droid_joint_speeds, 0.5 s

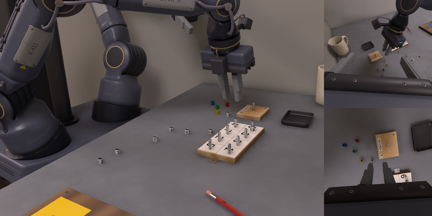R joints -25 53 26 68 -26 68 143, 480 145 64, 0 26 -97, 100 0 0, 22. L joints 12 -34 -2 131 34 36 107, 358 240 215, 81 -34 -47, -43 -90 -10, 110. Torso joints 410. Camera 858 -542 318, -62 71 -34, 76 64 -6

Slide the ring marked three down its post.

[-0.02, 0.05, -0.01, 0.11, -0.02, -0.12, -0.05, 0.86, 0.00, 0.00, 0.00, 0.00, 0.00, 0.00, 0.00, 0.00, 0.000]
